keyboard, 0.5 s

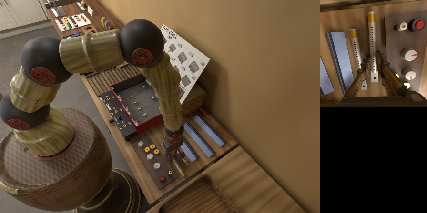R 60 922 397, 1 100 0, -87 1 -49, 17. Base. Camera 946, 0 78 62, 100 0 0

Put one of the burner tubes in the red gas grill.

> a2 r56 w7 e10 x8
